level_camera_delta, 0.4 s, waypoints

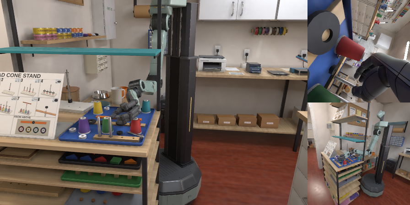R -158 370 939, -69 26 -67, 70 0 -72, 22, tips 19 36 149, 30 77 150, 8 76 150, -13 48 80. Base. Camera 1327, 0 31 95, 100 0 0

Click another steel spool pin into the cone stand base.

R479509478t500500500m500500500r500500499 B500500500
